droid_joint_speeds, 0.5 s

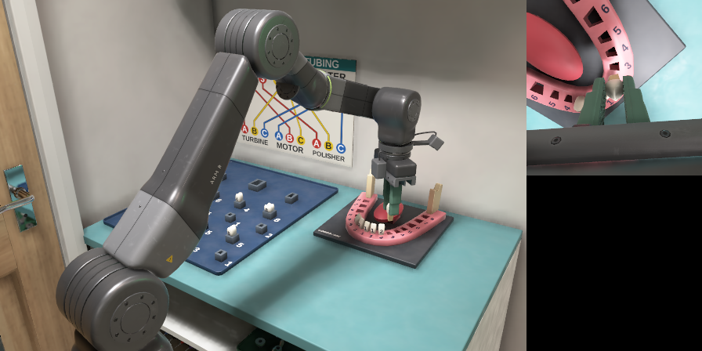R joints 9 51 58 0 72 34, 670 -161 98, -1 -1 -100, -68 -73 1, 18. Torso joints 453. Base. Camera -256 -512 595, 73 55 -40, 59 -81 -4

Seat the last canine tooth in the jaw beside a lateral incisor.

[0.00, 0.06, 0.05, 0.00, -0.10, 0.00, 1.00, 0.000, 0.000, 0.000, 0.000]
